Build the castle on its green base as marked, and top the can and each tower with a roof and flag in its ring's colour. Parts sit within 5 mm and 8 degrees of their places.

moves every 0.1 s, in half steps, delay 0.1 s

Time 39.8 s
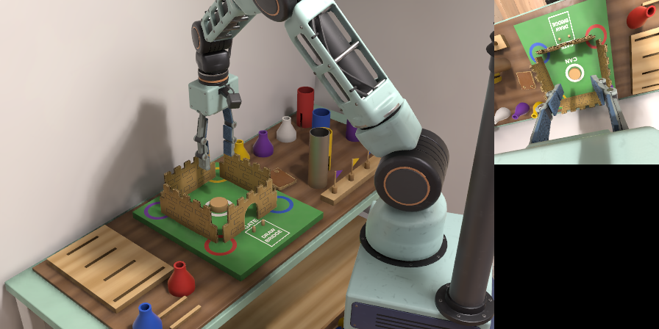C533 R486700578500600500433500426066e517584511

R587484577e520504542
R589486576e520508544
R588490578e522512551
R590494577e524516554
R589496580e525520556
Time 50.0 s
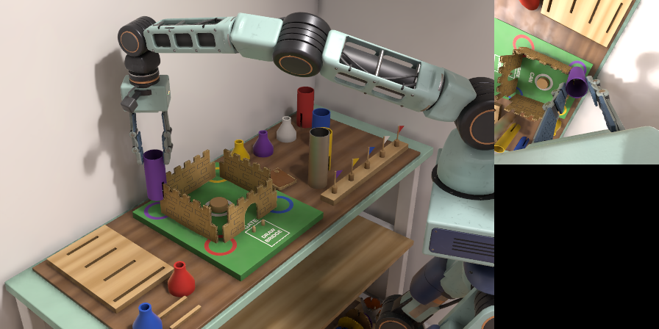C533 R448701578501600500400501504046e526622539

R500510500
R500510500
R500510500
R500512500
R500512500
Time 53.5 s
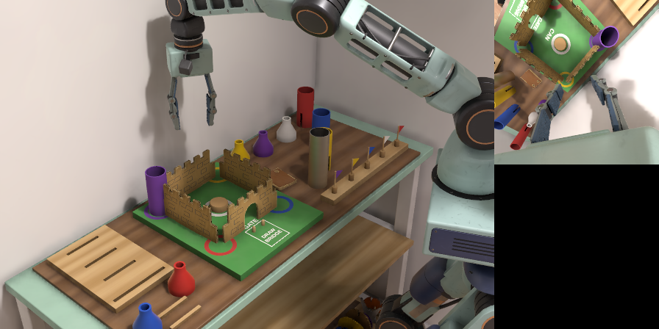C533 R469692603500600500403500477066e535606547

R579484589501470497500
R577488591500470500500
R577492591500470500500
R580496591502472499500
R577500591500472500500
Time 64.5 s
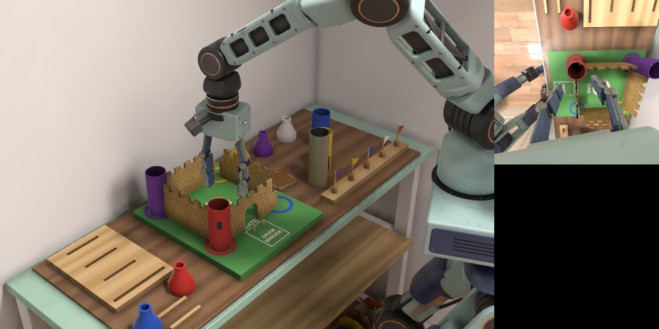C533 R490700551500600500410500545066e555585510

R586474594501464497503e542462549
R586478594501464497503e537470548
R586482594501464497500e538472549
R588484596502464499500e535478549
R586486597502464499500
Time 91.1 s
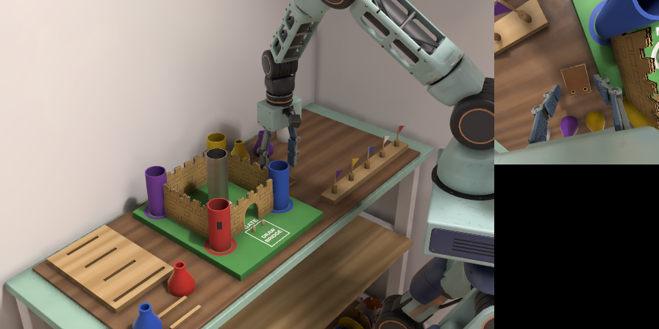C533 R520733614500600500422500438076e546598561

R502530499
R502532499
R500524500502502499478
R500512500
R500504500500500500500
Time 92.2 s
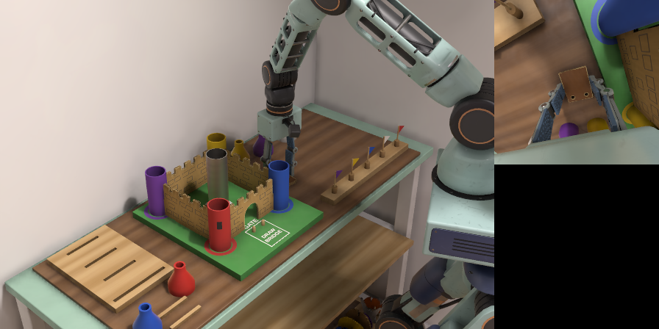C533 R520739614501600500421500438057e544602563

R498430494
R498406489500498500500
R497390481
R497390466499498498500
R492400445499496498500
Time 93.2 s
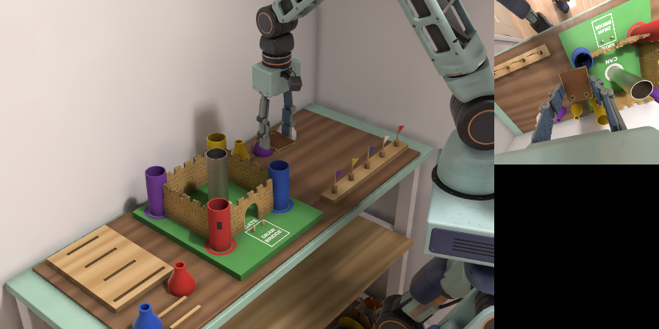C533 R516698590500600501426500433057e565576538

R484528388497490499500e506496462
R484546393497490499500
R486564406498492501500
R488578424498494501500
R493590454
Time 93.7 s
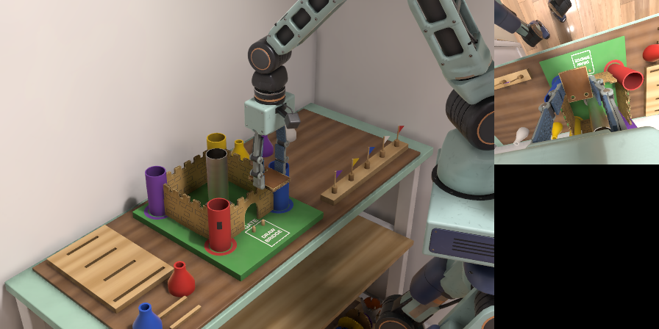C533 R512707561500600501432501427057e565575527

R499592481
R502574496
R500550500
R500522500
R500506500
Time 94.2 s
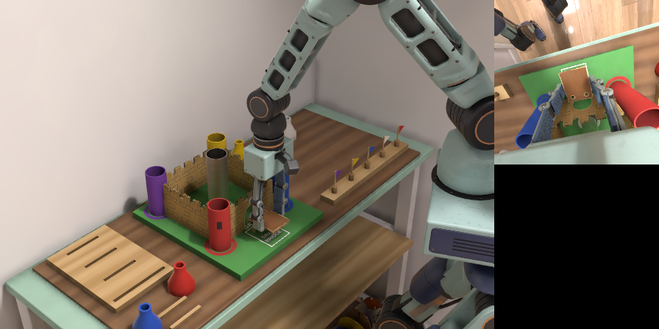C533 R511728554500600500433500426057e552585528

hold
hold
R498506504502500499500
R496514505
R495518503
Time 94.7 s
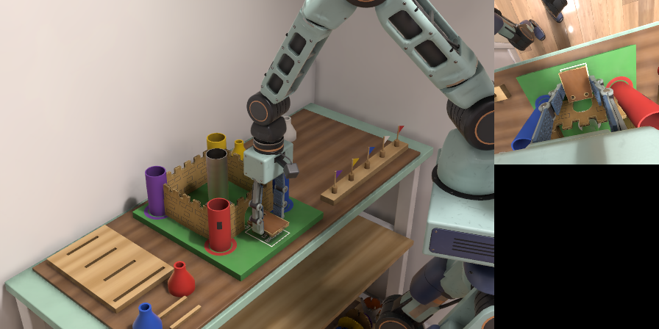C533 R511730554500600500433501426057e551585528

R498518501
R502518499
R501520502
R500516500
R500508500
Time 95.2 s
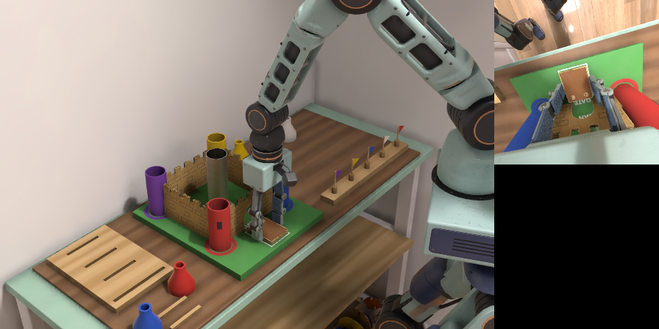C533 R511735555501600500433501426057e547589529

R500504500
hold
hold
R500500500500500500500
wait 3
R500500500500500500511
hold
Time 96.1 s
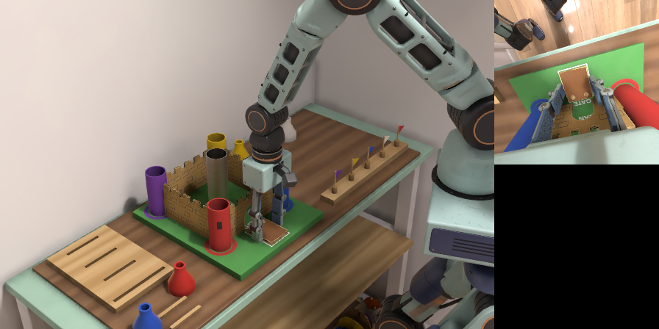C533 R511735555501600500433500426057e547589529

hold
hold
R500492500500500500508
R500474500
R499448503
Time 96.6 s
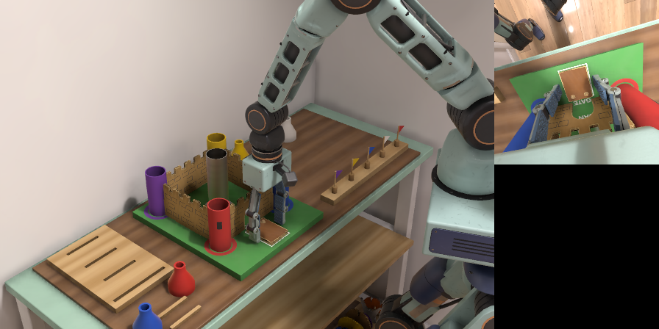C533 R511734555501600500433501426076e547589529

R500418507
R499398517
R499392534
R499400556500500500468
R499420585
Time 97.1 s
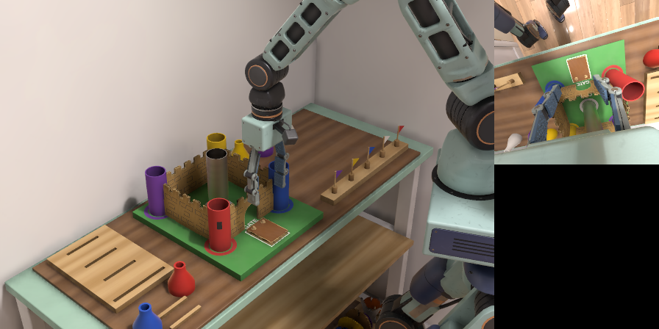C533 R510709560500600500433500426076e561578527

R500446605
R499470618
R500488623
R498502624
R498512624e456538556
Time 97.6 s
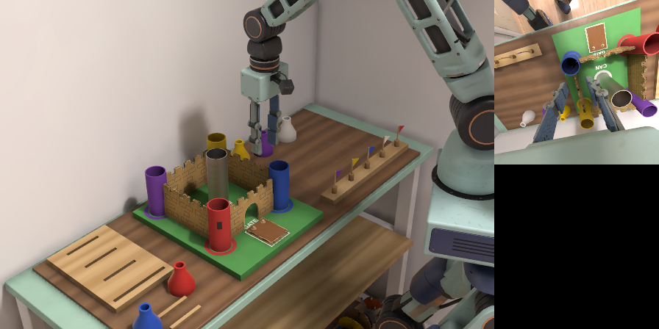C533 R510698590500600500433500426044e563577538

R500518623
R500522623
R500526620
R501528617
R499532618
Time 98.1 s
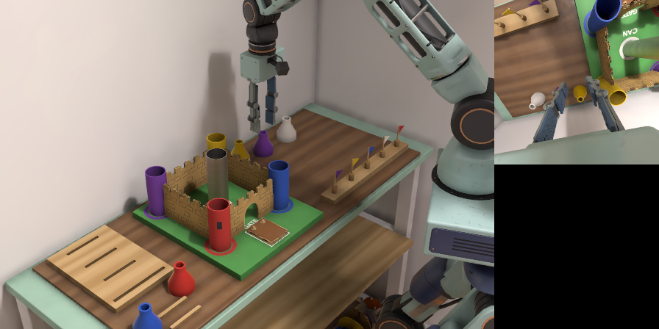C533 R510704623501600499433500426044e552590557

R500540615
R500550598
R498556573
R498552540
R499538513
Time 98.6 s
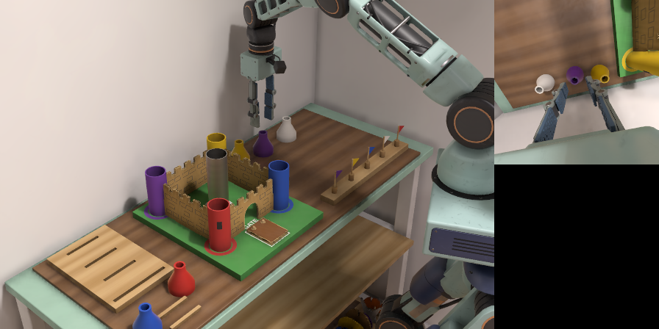C533 R510717649501600499433500426044e547609578

R498518501
hold
hold
hold
R503518498
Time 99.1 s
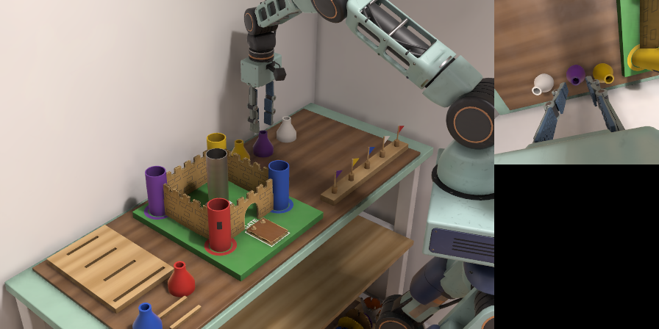C533 R510720649500600500433500426044e547612580

R506536498
R504538499
R501528502502500499476
R500516500
hold
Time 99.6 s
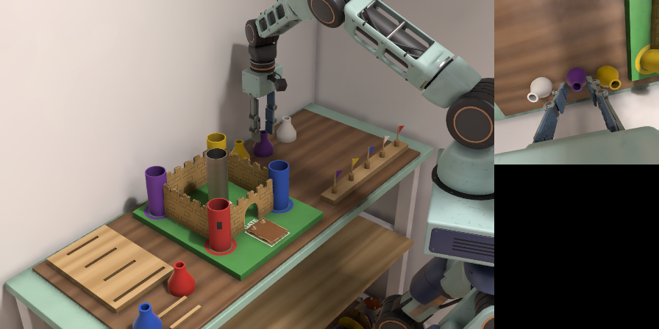C533 R511728649501600500433501426041e546615581

hold
hold
hold
R500496500500500500496
R499480498
R497460495e499482484
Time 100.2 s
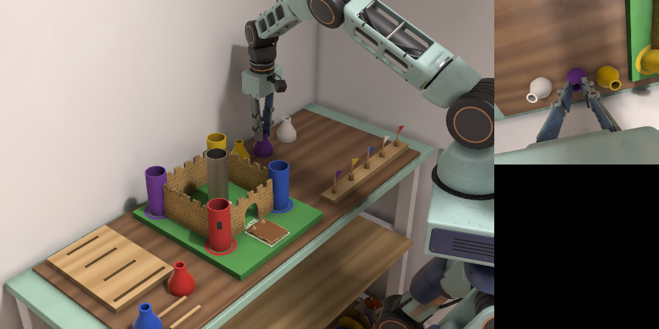C533 R511728649501600501433501426023e546615581

R486434483
R472416468
R458406456
R451408444497498499500
R444416437
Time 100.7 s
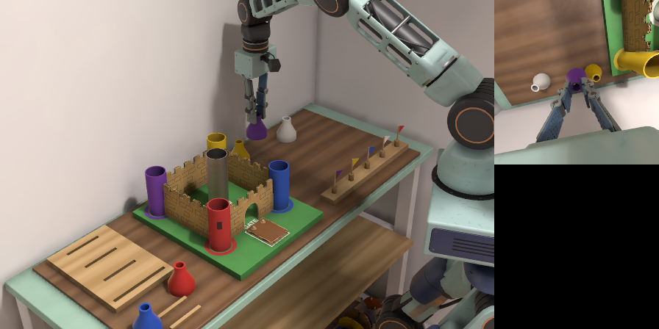C533 R505709643500600501433501426023e546605572

R439422433
R433436424
R430448419
R426460417
R424470414
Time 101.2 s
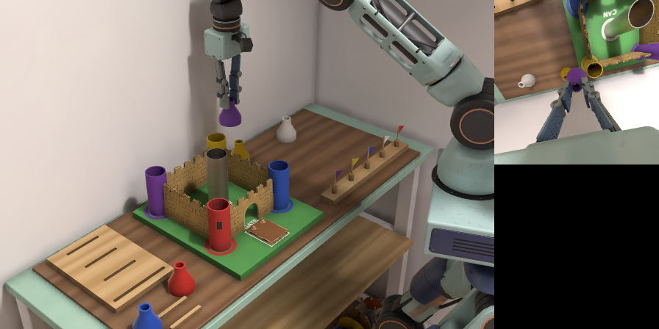C533 R488690623501600500434501425023e545598560

R420478412
R420484412
R420490412e470526462
R420494409e467532464
R420500409e468542471
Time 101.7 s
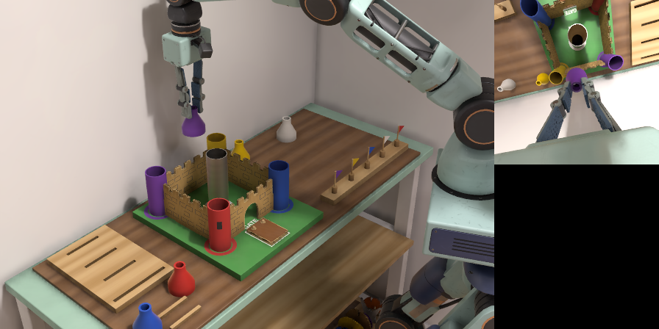C533 R467683600501600501434501425023e538602550

R424508414499500503500
R435524428
R451538448
R474546472
R491542489
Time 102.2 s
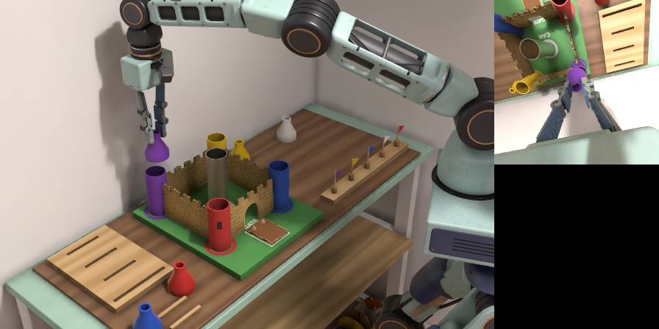C533 R450687580501600501434501425023e529615544

R499524498
hold
hold
hold
hold
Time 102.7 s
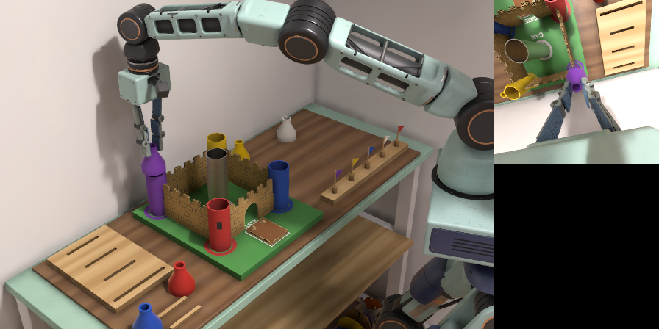C533 R447694577500600500434500425023e528617543

R501506504
R503512508501500497500
R502516506
R499518503
R500518500
R502514499
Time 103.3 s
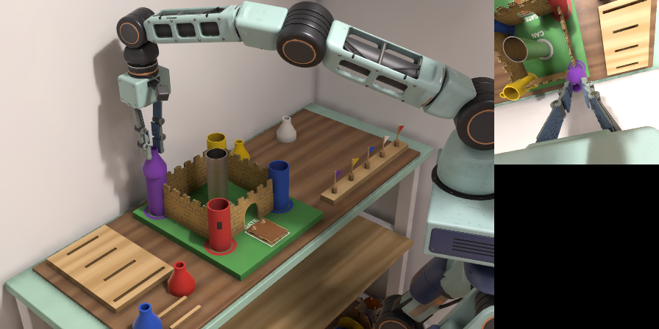C533 R447697578501600501434501425023e527619544

R502510499
R500506500
hold
R500502500
hold
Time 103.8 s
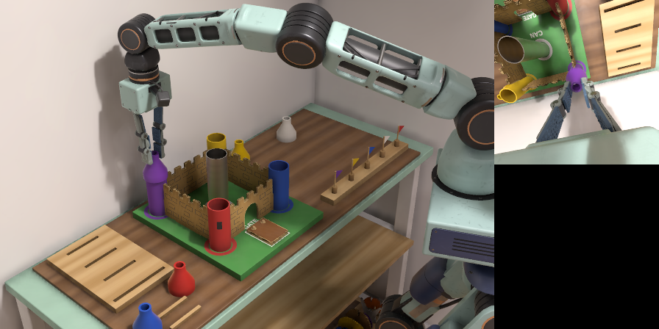C533 R448699578501600501434501425023e527619544

hold
R500502500500500500511
hold
hold
hold
R500488500500500500510
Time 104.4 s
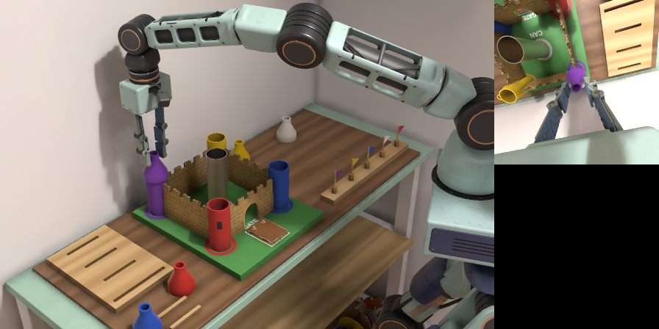C533 R448700578501600501434501425034e527619543

R500468500
R499456488
R501458466
R502470434
R503490404
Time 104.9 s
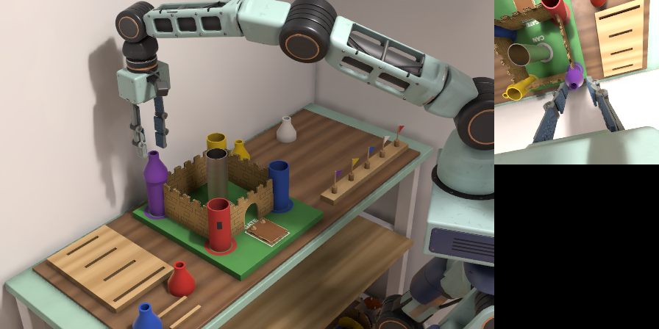C533 R448691573501600501434501425044e529616542

R504508387
R505516381
R507520380e513482426
R505524381
R505528381
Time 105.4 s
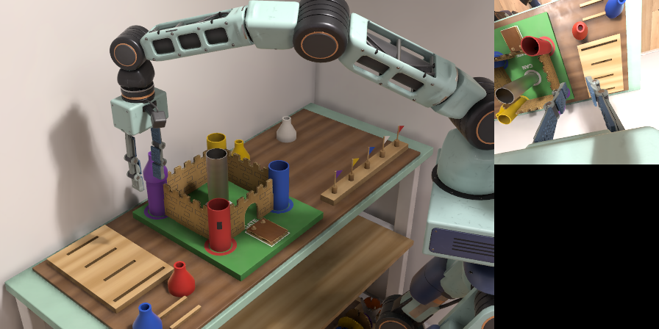C533 R449694542501600501434501425044e532608524

R505528381498500501500
R505530381
R505532384
R504538387
R503542385
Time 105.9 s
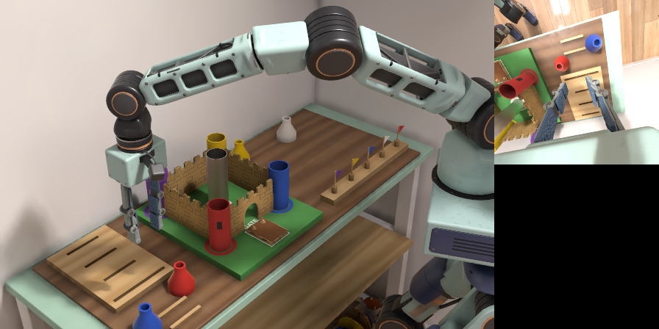C533 R451702510500600501434501425044e535608508

R504550394
R505560410
R502562438
R501554468
R501534490e497516492
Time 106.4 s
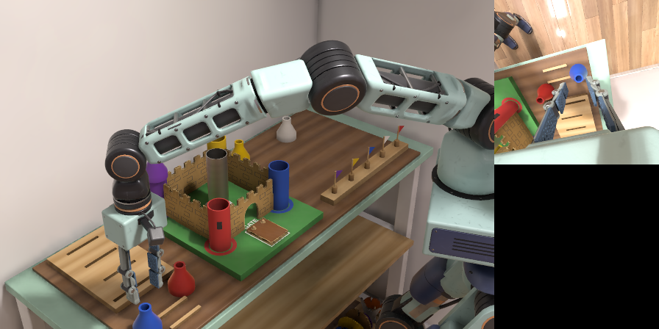C533 R451717487500600501434501425044e534618496

R502514499e501506494
R501502502498500501500e501500497
hold
R498498501
R497508499
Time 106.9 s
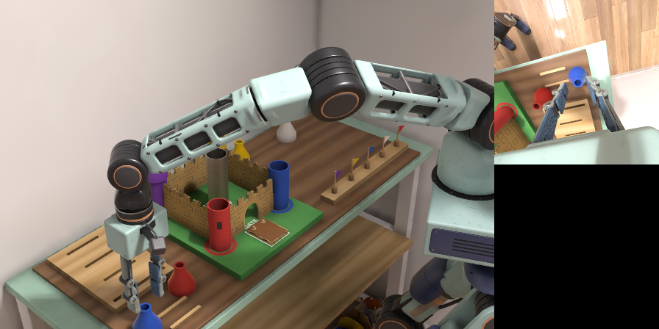C533 R452720487500600500434500425044e534620495

R496526501
R494538502
R497536502
R500522500500500500476
hold
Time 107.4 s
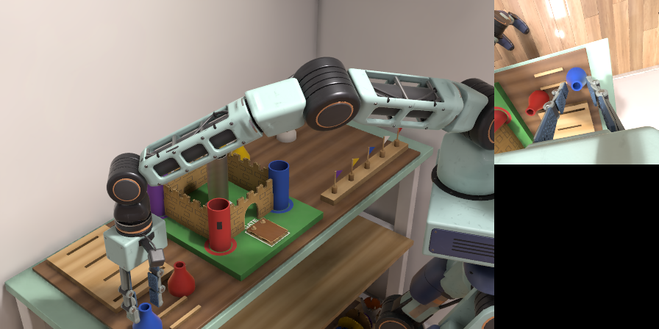C533 R451727487500600500434500425044e532625495

hold
R500500500
hold
hold
R500490500
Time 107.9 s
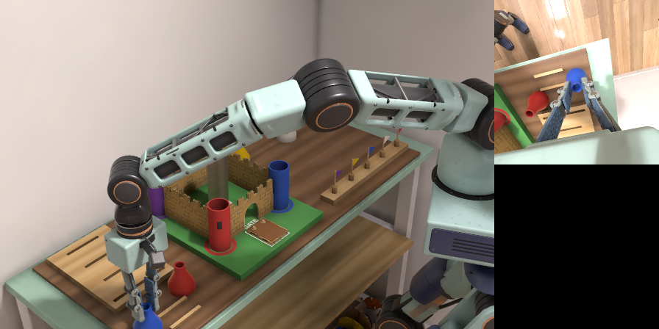C533 R451728487500600500434500425023e532625495

R500474500500500500496
R508450512
R521430532
R536418551
R551422569
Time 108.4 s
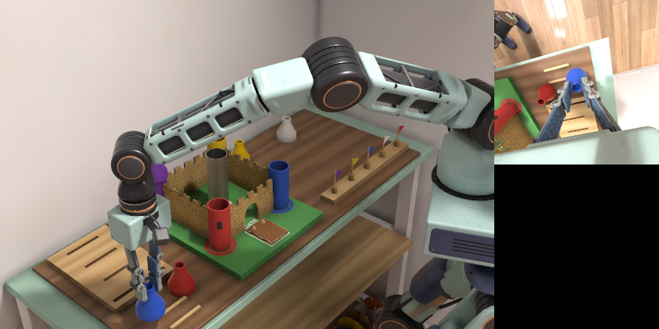C533 R453718490500600500434500425023e535617496

R559430581
R561436589
R563442591e547432531
R564448592
R566454593
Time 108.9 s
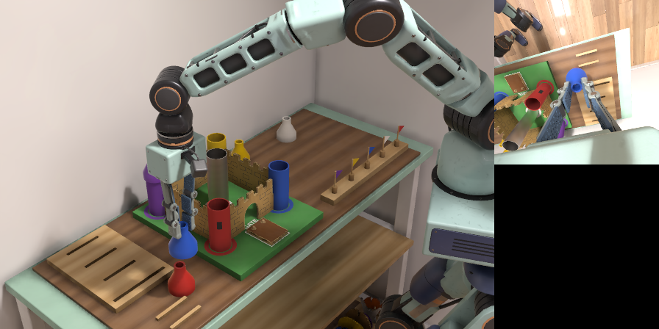C533 R470698514499600499434499425023e549593505

R567458597
R568462599
R568468599
R570474598
R570478602
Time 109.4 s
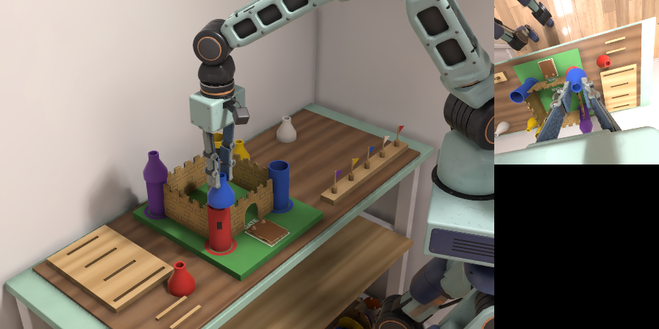C533 R489688540500600500434499425023e562578516

R570482602
R570486602
R571490599e528484527
R571496599
R565510591
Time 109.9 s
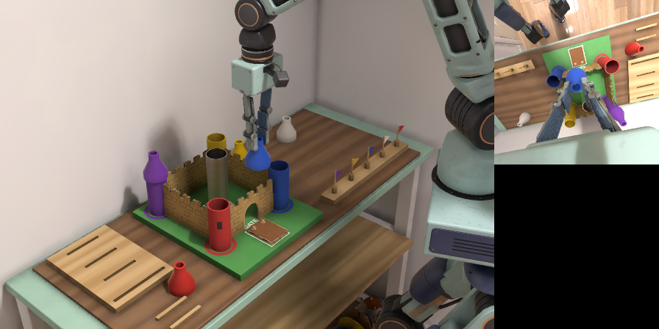C533 R508684567500600499434499425023e573571527

R555528579
R535540553
R515542523
R503532505
R500516500503500501500
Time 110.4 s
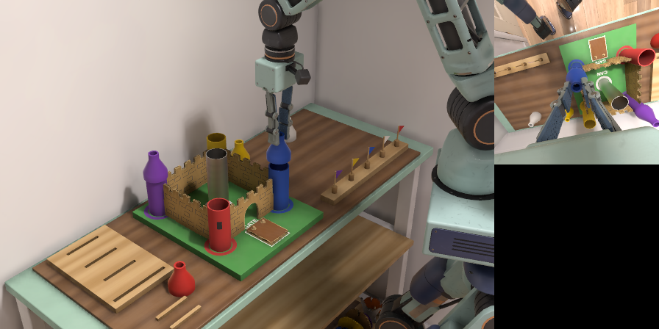C533 R518692582500600499433500425023e572572533

hold
hold
R501506497
R499516496
R501520497
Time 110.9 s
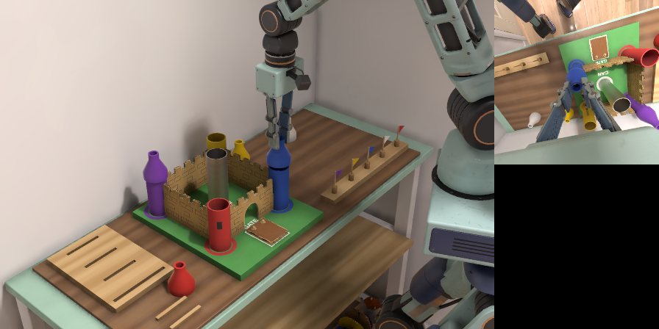C533 R518694582500600500434500425023e571573533

R500518500
R500516500
R500514500
R500512500
R500508500
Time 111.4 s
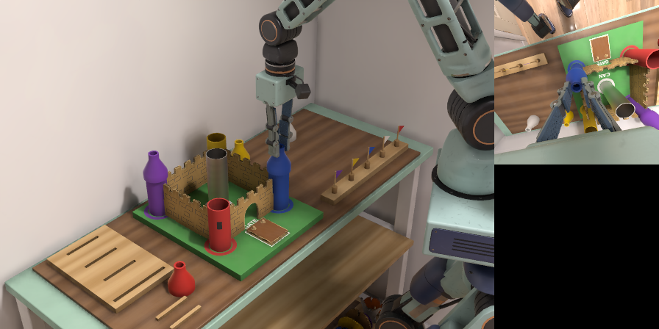C533 R518699582500600500434500425023e568574534

hold
hold
R500502500500500500510
hold
hold
hold
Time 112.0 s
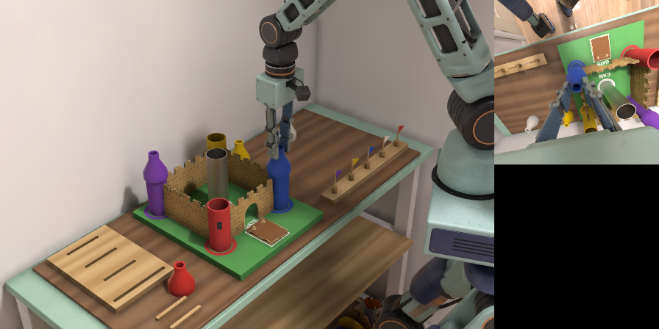C533 R518700582500600500434500425033e567574534

R500488500500502500510
R500470500
R502458511500500500500
R504458531
R505468559
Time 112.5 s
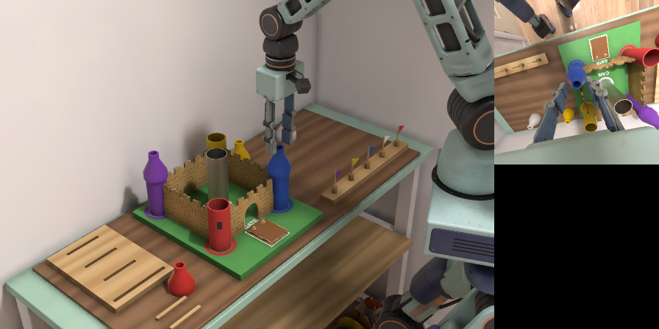C533 R518695582500600500433500426044e570573533

R508488588
R511508608
R513518614
R514524615e453540560
R513526614e456544563
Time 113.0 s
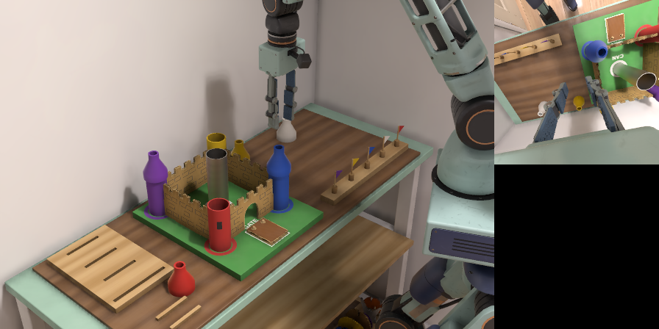C533 R521691603500600500433500426044e564577544

R513528614
R513530614
R513532614
R512532612
R513536609
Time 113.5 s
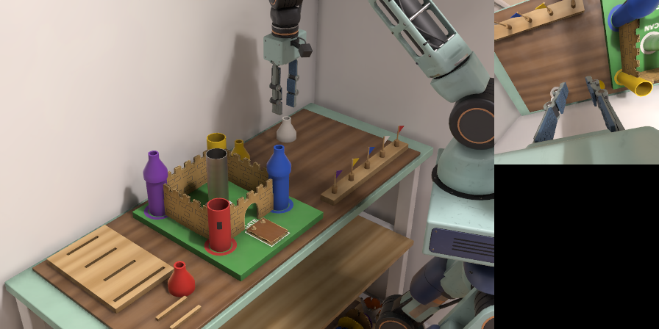C533 R524700637501600499433500426044e554591565

R513542609
R510550599
R508562584
R505562559
R502552528
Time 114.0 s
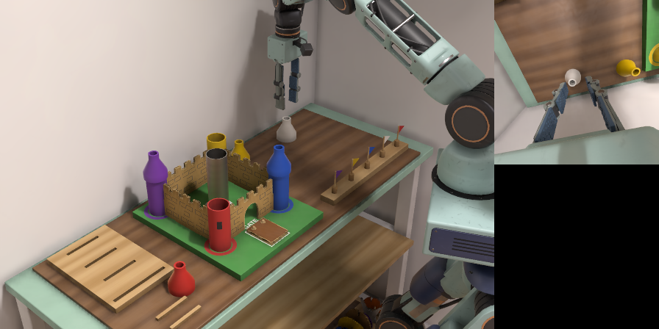C533 R528711663501600499433500426044e553612587

R499532506
R497512499
hold
R500500500
hold
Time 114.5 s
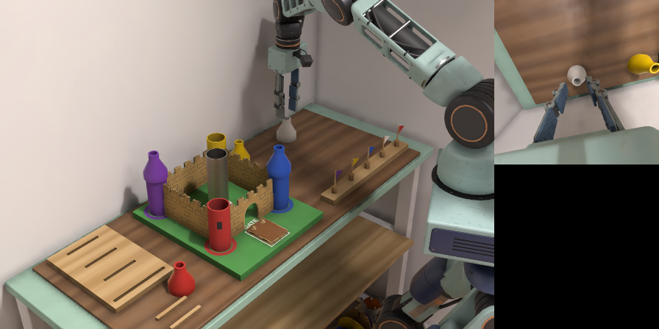C533 R528720668500600500433500426044e553617591

R500510500
R501526497e488516501
R501536497499500498500e489522502
R499534498
R500522500500500500476
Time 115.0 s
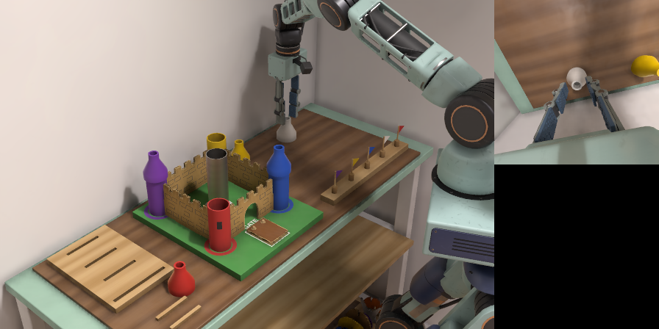C533 R528725668501600500433500426044e552620591

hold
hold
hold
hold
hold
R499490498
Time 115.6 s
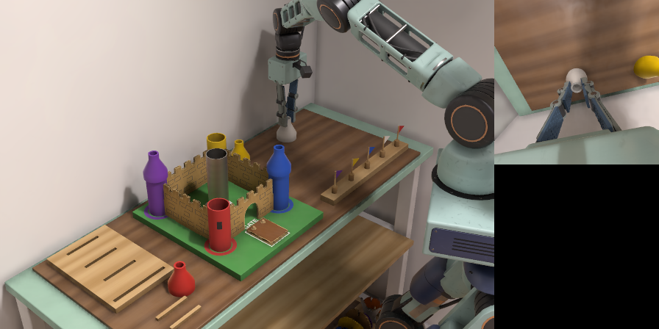C533 R528728668501600500433500426023e552622592

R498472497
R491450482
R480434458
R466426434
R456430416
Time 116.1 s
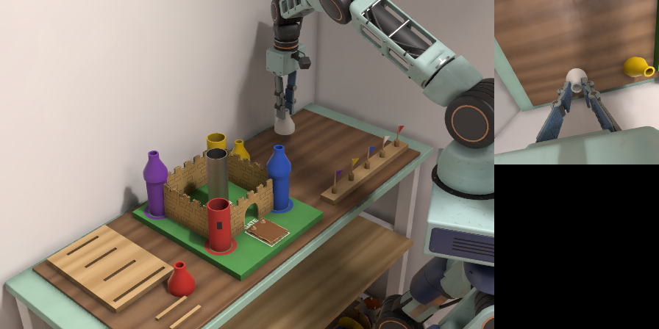C533 R527720665500600500433500426024e552614587

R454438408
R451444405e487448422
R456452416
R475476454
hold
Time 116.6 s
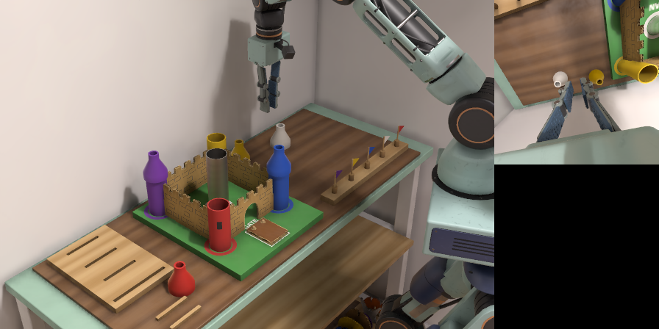C533 R514701640500600500433501426020e549598567

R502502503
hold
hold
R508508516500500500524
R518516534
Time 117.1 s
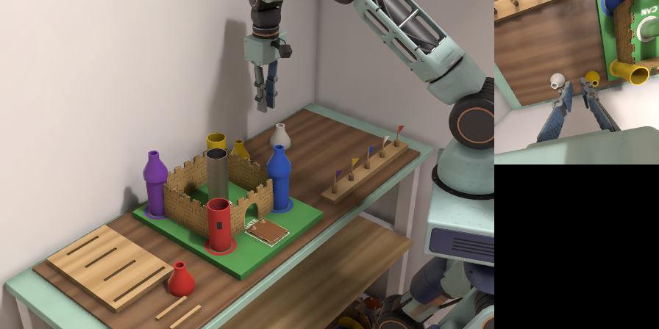C533 R513701638501600500433500426020e549597566

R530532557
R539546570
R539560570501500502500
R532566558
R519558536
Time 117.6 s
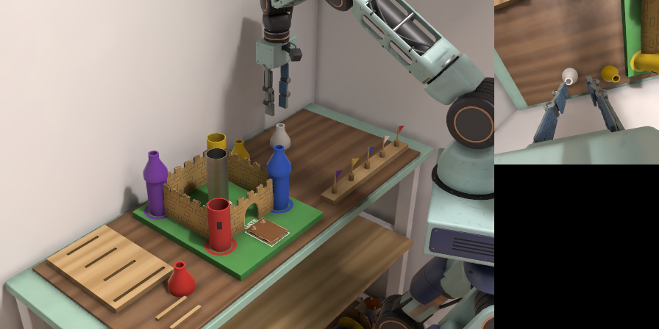C533 R520709652501600499433500426044e550606578

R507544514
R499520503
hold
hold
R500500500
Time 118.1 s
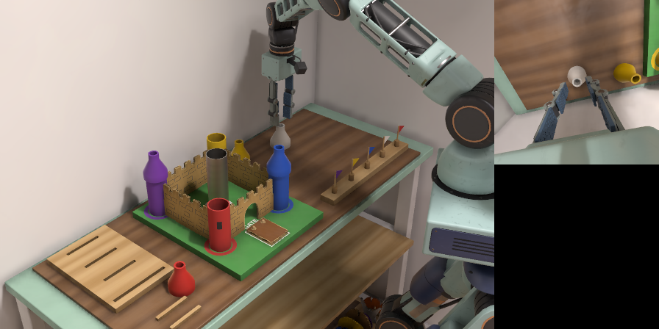C533 R523720658500600500433500426044e550612584

hold
R500510500
R498528501
R498538501
R500534500
